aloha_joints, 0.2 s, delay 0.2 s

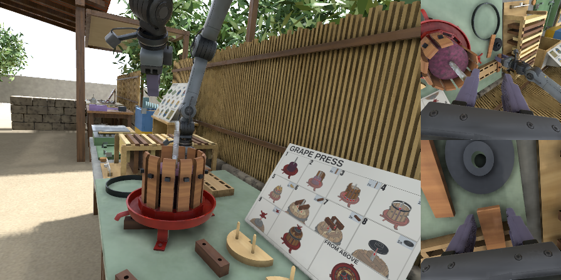R joints 17 35 -100 39 -11 -2 -96, 175 -422 38, 0 0 -100, 25 -97 0, 53. L joints 46 45 -92 116 -33 -18 -44, 290 10 411, 0 -64 -77, 1 -77 64, 40. Torso joints 787. Base. Camera 228 695 396, -15 -97 -18, -99 14 9
[0.810, 0.783, -1.612, 2.033, -0.580, -0.312, -0.771, 0.42, 0.291, 0.604, -1.749, 0.677, -0.184, -0.037, -1.667, 0.56, 0.787, 0.000, 0.000, 0.000]

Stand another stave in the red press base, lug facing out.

[0.810, 0.783, -1.612, 2.032, -0.580, -0.312, -0.771, 0.42, 0.291, 0.604, -1.749, 0.677, -0.184, -0.037, -1.668, 0.25, 0.787, 0.000, 0.000, 0.000]
